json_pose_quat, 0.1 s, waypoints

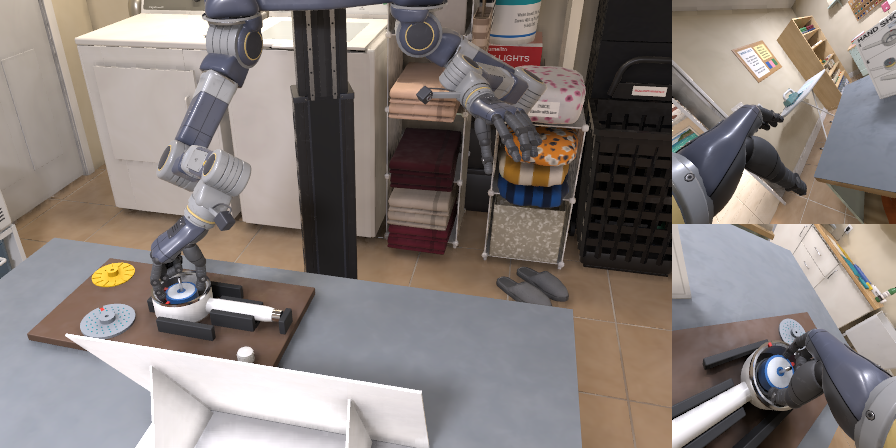R 539 -344 71, 0 -1 -100, 22 -98 1, 34, tips 14 13 124, 15 80 126, 6 45 63, -10 43 56, -22 42 51. L 499 270 250, 57 10 -82, -81 -14 -57, 96, tips 15 12 123, 21 -106 124, 4 -106 125, -13 -107 122, -28 -104 102. Base. Camera 1489 -160 726, -86 10 -50, 13 99 -4
{"right": {"position": [0.539, -0.344, 0.071], "rotation": [0.003, 0.994, 0.110, 0.002], "gripper": 0.034, "thumb": [0.014, 0.013, 0.124], "index": [0.015, 0.080, 0.126], "middle": [0.006, 0.045, 0.063], "ring": [-0.010, 0.043, 0.056], "little": [-0.022, 0.042, 0.051]}, "left": {"position": [0.499, 0.270, 0.250], "rotation": [0.230, -0.731, 0.613, -0.194], "gripper": 0.096, "thumb": [0.015, 0.012, 0.123], "index": [0.021, -0.106, 0.124], "middle": [0.004, -0.106, 0.125], "ring": [-0.013, -0.107, 0.122], "little": [-0.028, -0.104, 0.102]}, "base": [0.000, 0.000, 0.000]}

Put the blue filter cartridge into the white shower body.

{"right": {"position": [0.539, -0.344, 0.068], "rotation": [0.003, 0.994, 0.111, 0.002], "gripper": 0.020, "thumb": [0.015, 0.025, 0.123], "index": [0.016, 0.068, 0.124], "ring": [-0.010, 0.042, 0.056], "little": [-0.021, 0.040, 0.053]}, "left": {"position": [0.499, 0.271, 0.250], "rotation": [0.232, -0.730, 0.613, -0.192]}, "base": [-0.001, 0.000, 0.000]}
